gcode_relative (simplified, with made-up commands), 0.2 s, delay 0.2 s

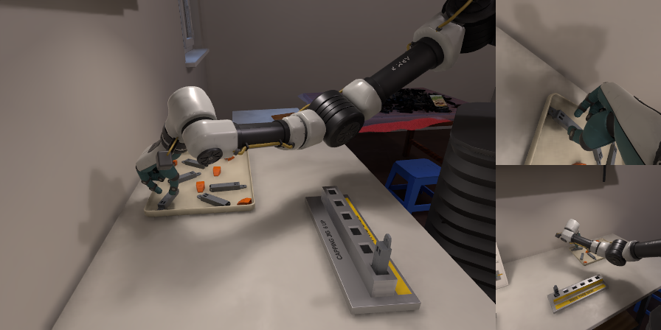R 505 -652 38, -25 -12 -96, 41 -91 0, 7, tips 16 31 124, 16 64 124, 6 43 74, -10 40 65, -21 39 59. Base. Camera 839 -165 366, -72 -54 -44, -59 81 -4

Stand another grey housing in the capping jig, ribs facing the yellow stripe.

G91 G1 X-0.1 Y0.3 Z-5.5 A0.0 B0.0 C0.0 S10.9
M100 (thumb) -0.9 -2.8 1.2
M100 (index) -0.5 2.2 1.2
M100 (middle) -0.1 0.0 1.2
M100 (ring) 0.1 -0.2 1.6
M100 (little) -0.6 -0.1 1.1
